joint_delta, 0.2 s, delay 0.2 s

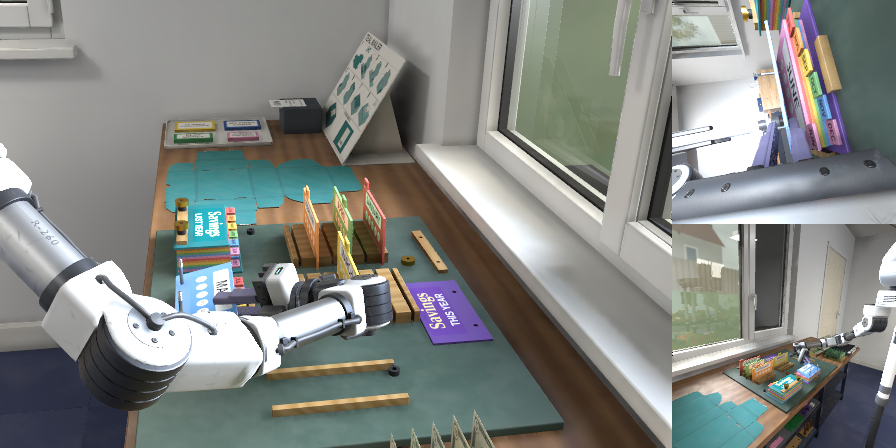R joints 49 58 -99 84 131 -105 -23, 564 113 71, -84 50 -24, 27 0 -96, 16. Torso joints 672. Base. Camera 540 -859 627, 17 90 -40, 98 -18 2

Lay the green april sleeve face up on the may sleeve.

R476520533452505468481500
